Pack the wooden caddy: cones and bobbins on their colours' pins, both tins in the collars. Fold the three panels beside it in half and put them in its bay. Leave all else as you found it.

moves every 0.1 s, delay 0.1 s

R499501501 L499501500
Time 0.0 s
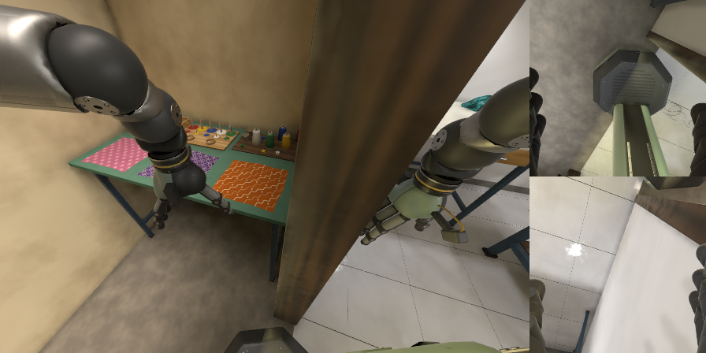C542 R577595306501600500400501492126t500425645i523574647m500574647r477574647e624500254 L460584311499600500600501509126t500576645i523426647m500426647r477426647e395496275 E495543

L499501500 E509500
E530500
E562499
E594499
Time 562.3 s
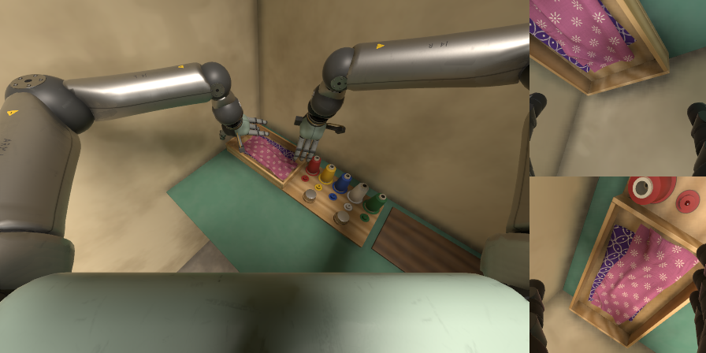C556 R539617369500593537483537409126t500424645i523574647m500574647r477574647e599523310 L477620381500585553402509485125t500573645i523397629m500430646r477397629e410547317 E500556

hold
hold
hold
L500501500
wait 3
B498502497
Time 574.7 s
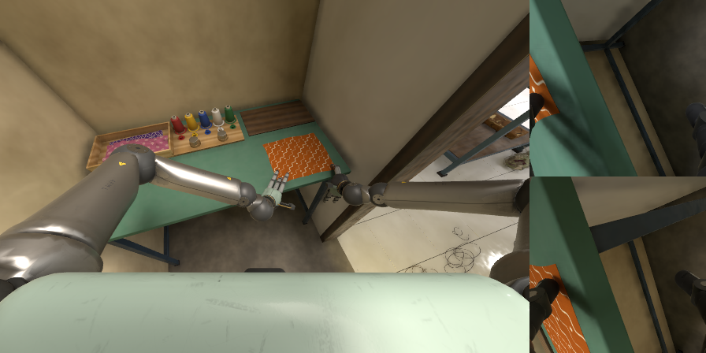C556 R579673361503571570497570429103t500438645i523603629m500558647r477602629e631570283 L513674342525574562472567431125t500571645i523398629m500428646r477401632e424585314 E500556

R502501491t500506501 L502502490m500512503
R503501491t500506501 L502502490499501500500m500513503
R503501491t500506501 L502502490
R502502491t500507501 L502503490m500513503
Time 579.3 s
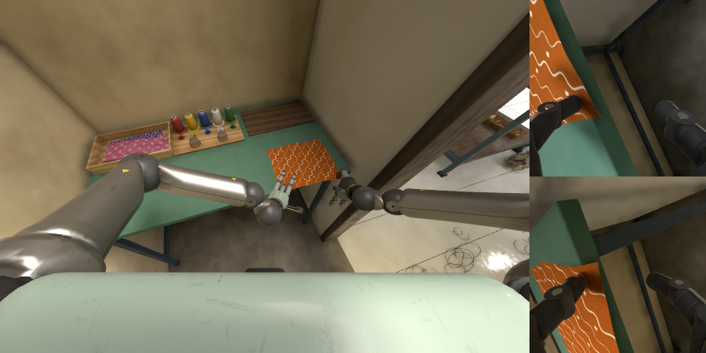C556 R583668354503571570497570429053t500462645i523599632m500533647r477600631e637567274 L519668337525575561471566431063t500542645i523398629m500462646r477397629e425590312 E500556

R500498501t500505500m500496500 L500499501t500495500m500505500
R499499501t500505500 L500498501t500495500m500505500
R499499501t500505500m500495500 L500498501t500495500m500505500
R499498501t500506500 L501499501t500495500m500505500
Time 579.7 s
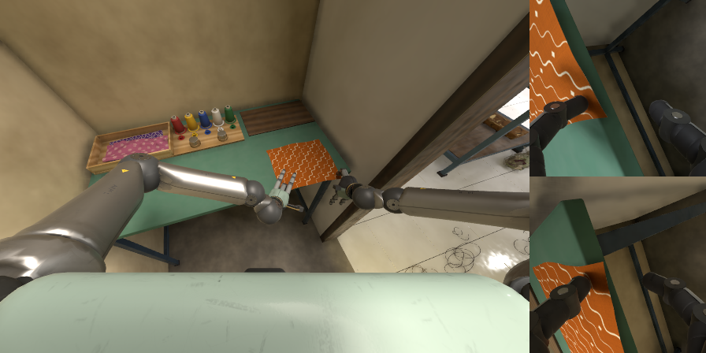C556 R583667355503571570497570429044t500467645i523599632m500529647r477600631e637567274 L519667338525575561471566431052t500537645i523398629m500467647r477397629e425590312 E500556

R500498501t500506500m500495500 L501499501t500495500m500505500
R500499501t500503500m500499500 L501499501t500495500m500505500
R500499501t500505499i500502498m500493499r500501499 L500499501t500495500m500505500
R499499501t500503500i500503497m500498500r500502498 L500499501t500495500m500505500
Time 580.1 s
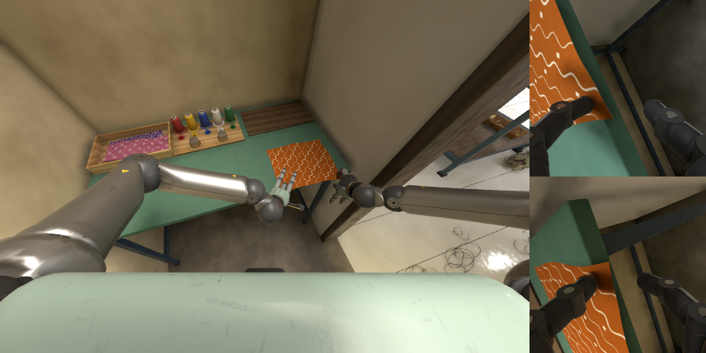C556 R583666356503571570497570429035t500472645i523599632m500525647r477600631e637567274 L520666339525575561471566431042t500532645i523398629m500472647r477397629e425590312 E500556

R499499501t500505500m500495500 L500499501t500495500m500505500
R499498501t500505500 L500499501t500495500m500505500
Rt500504499i500503497m500494499r500502498 L500499501t500495500m500505500
R500498500t500502500i500504496m500499500r500503497 L500499501t500495500m500505500
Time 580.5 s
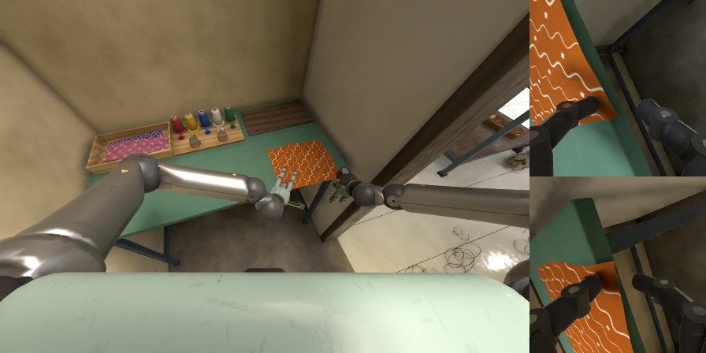C556 R583665356503571570497570429025t500477645i523599633m500520647r477600632e637566275 L520665339525575561471566431032t500526645i523398629m500477647r477397629e425590312 E500556

R500498501t500504500m500498500 L500499501t500495500m500506500
Rt500505499i500503497m500493498r500502498 Lt500495500
Rt500501500i500504496m500499500r500503497 L500500500t500497499i500500501m500505498r500501501
Rt500502499m500497499 Lt500492497i500503503m500513495r500504504
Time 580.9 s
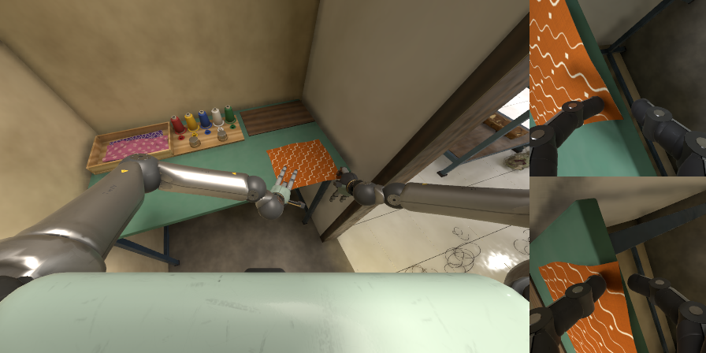C556 R583665357503571570497570429016t500481645i523598633m500515646r477599633e637566275 L520664340526575561471566431022t500521645i523398629m500481647r477397629e425590312 E500556

Rt500500501i500504496m500503501 Lt500499500i500500501m500503499r500501500
Rm500502501 Lt500495499i500502502m500509497r500501501
Lt500492497i500504504m500517494r500504503
Lt500488495i500507506m500522491r500506505
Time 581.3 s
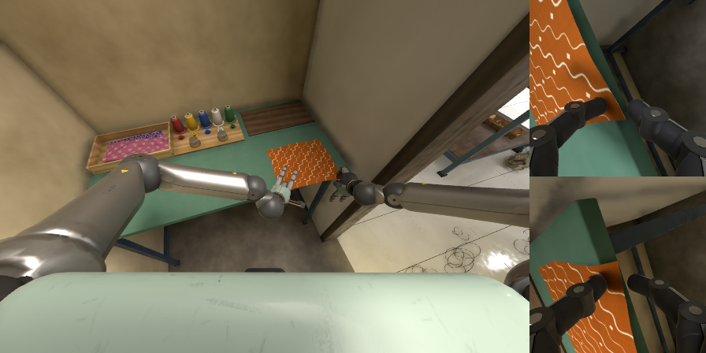C556 R583665357503571570497570429018t500481645i523597634m500516646r477599633e637566275 L520664340526575561471566431015t500516644i523399631m500484646r477399631e425590312 E500556

Lt500504502i500497498m500499501r500498498
Ri500504496 Lm500496501
Li500496496m500495502
Li500497497m500497501
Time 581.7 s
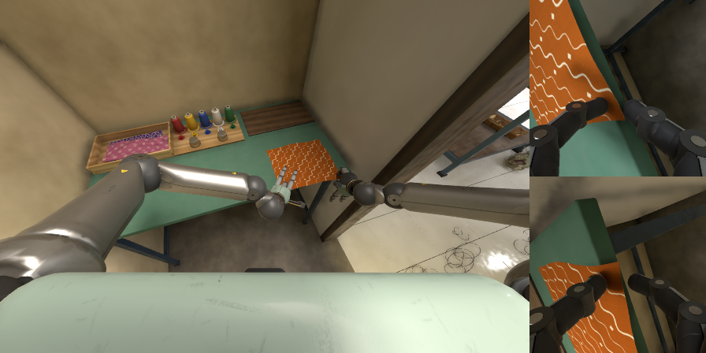C556 R583665357503571570497570429018t500481645i523597634m500517647r477599633e637566275 L520664340526575561471566431015t500516644i523400631m500484646r477399631e425590312 E500556

Rt500502499i500505495 Lt500499501m500502501
R499499500t500505498i500505496m500494498r500503497 L499500501t500497499i500497497m500504499
R499498500t500502500i500506495m500499500r500504496 L499499501500500499500t500499500m500500501
R500497500t500503500m500497500 L500499501t500497500m500503500
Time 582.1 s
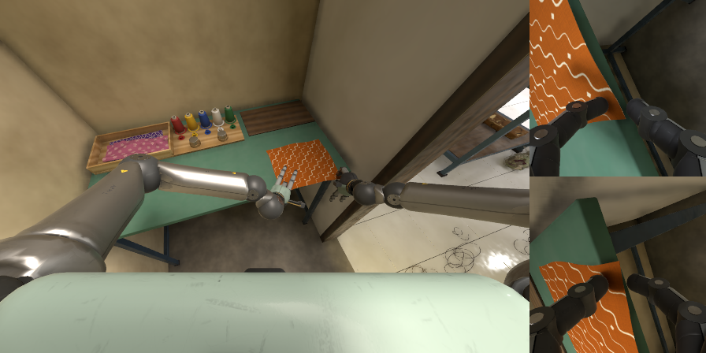C556 R583664357503571570497570429013t500483644i523599633m500514646r477598633e637566275 L520664340526575561471566431014t500516645i523401632m500485646r477398629e425590312 E500556

R500497500t500502499i500502498m500497499r500504496 L500498501t500496500m500504500
R499498500501500500500t500501500i500501499m500500501 L500498500t500495500m500505500
R499498501t500503501m500498501r500505496 L499498500t500495500m500505500
R500498500t500503501m500497501 L499498500t500495500m500505500
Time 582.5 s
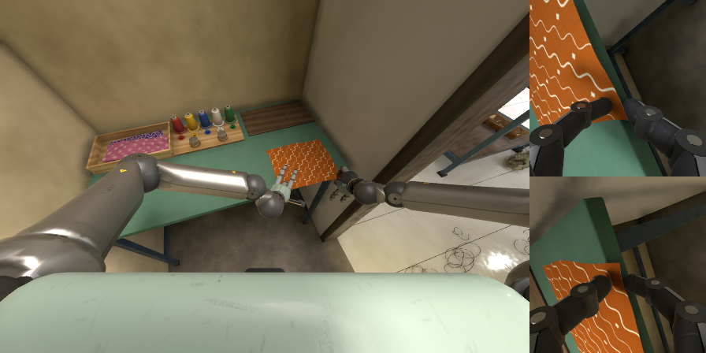C556 R583663357503571571497571429010t500485644i523602630m500513646r477598633e637565274 L521663341526575561471566431007t500513645i523401633m500488647r477398629e425590312 E500556

R500498500t500504500m500495500 L499498500t500495500m500505500
Rt500505500m500494500 Lt500495500m500505500
Rt500505500m500494500 Lt500495500m500506500
Rt500505500m500494500 Lt500495500m500507499
